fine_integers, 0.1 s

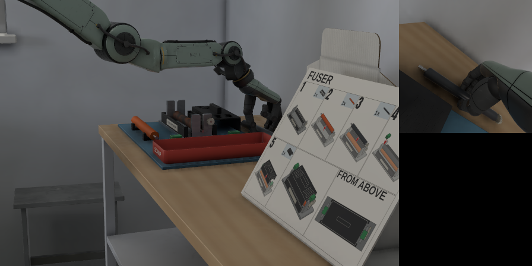R 862 97 19, 0 0 -100, 100 -9 0, 23, tips 19 34 149, 31 76 150, 9 76 150, -14 52 68. Base. Camera -44 -1432 411, 41 89 -22, 91 -42 1
86184,9691,1913,23192,21180,-46,2324,1892,3370,14865,3088,7591,14983,881,7619,15002,-1421,5198,6765,0,0,0

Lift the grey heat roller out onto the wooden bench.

86128,9718,1937,23197,21181,-60,2309,1896,3488,14826,3088,7681,14982,880,7708,15000,-1425,5205,6767,25,0,0
